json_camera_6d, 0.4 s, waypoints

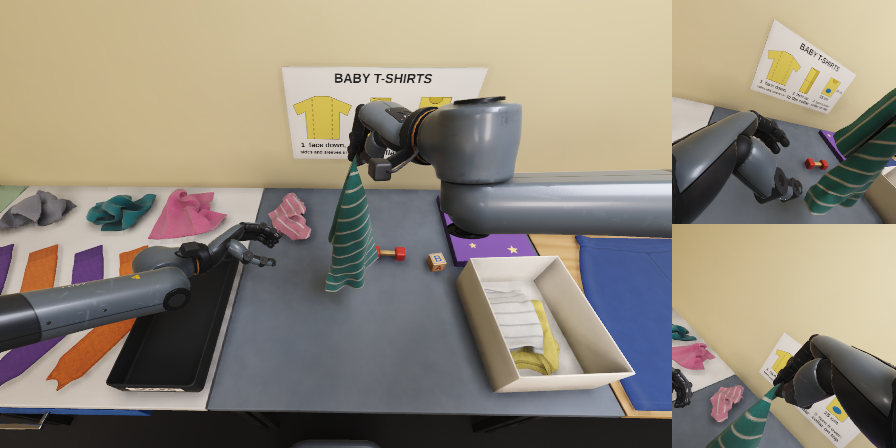R 36 -112 475, -27 33 91, -31 -92 24, 0, tips 15 42 123, 24 51 125, 6 50 125, -13 48 121. L -147 56 656, 89 31 34, 0 75 -67, 51, tips 17 -13 124, 27 -80 125, 6 -80 124, -16 -80 121. Base. Head 0 49. Camera 737, 0 -66 -75
{"right": {"position": [0.036, -0.112, 0.475], "rotation": [-0.913, 0.212, -0.347, -0.306, -0.921, 0.242], "gripper": 0.000, "thumb": [0.015, 0.042, 0.123], "index": [0.024, 0.051, 0.125], "middle": [0.006, 0.050, 0.125], "ring": [-0.013, 0.048, 0.121]}, "left": {"position": [-0.147, 0.056, 0.656], "rotation": [0.465, -0.589, -0.661, -0.004, 0.745, -0.667], "gripper": 0.051, "thumb": [0.017, -0.013, 0.124], "index": [0.027, -0.080, 0.125], "middle": [0.006, -0.080, 0.124], "ring": [-0.016, -0.080, 0.121]}, "base": [0.000, 0.000, 0.000], "head": [0.002, 0.850]}

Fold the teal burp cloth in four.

{"right": {"position": [0.036, -0.114, 0.475], "rotation": [-0.936, 0.165, -0.310, -0.251, -0.932, 0.260], "gripper": 0.000, "thumb": [0.022, 0.074, 0.106], "index": [0.022, 0.028, 0.114], "middle": [0.006, 0.038, 0.119], "ring": [-0.013, 0.048, 0.121]}, "left": {"position": [-0.147, 0.058, 0.655], "rotation": [0.457, -0.601, -0.656, 0.023, 0.745, -0.666], "gripper": 0.051, "thumb": [0.017, -0.013, 0.124], "index": [0.026, -0.081, 0.125], "middle": [0.006, -0.080, 0.124], "ring": [-0.016, -0.080, 0.121]}, "base": [0.000, 0.000, 0.000], "head": [0.000, 0.850]}
